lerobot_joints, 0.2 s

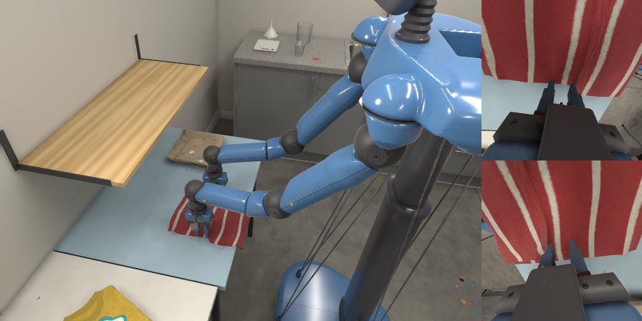R joints -11 28 55 1 -87 -79, 568 -119 800, -7 0 -100, 100 0 -7, 30. L joints -14 30 51 1 -85 -76, 572 90 799, -7 0 -100, -100 0 7, 28. Torso joints 737. Base. Camera 270 907 1851, 15 -77 -62, -98 -21 2
{"right_j1.pos": -10.8, "right_j2.pos": 28.0, "right_j3.pos": 55.1, "right_j4.pos": 1.1, "right_j5.pos": -87.1, "right_j6.pos": -79.2, "right_grip.pos": 32, "left_j1.pos": -14.0, "left_j2.pos": 30.1, "left_j3.pos": 51.4, "left_j4.pos": 0.9, "left_j5.pos": -85.4, "left_j6.pos": -76.3, "left_grip.pos": 30, "t1.pos": 736.9, "forward.pos": 0.0, "left.pos": 0.0, "turn_left.pos": 0.0}

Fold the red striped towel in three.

{"right_j1.pos": -10.6, "right_j2.pos": 28.3, "right_j3.pos": 56.5, "right_j4.pos": 0.7, "right_j5.pos": -87.2, "right_j6.pos": -79.3, "right_grip.pos": 32, "left_j1.pos": -13.9, "left_j2.pos": 29.8, "left_j3.pos": 54.1, "left_j4.pos": 0.5, "left_j5.pos": -86.0, "left_j6.pos": -76.3, "left_grip.pos": 30, "t1.pos": 736.9, "forward.pos": 0.0, "left.pos": 0.0, "turn_left.pos": 0.0}
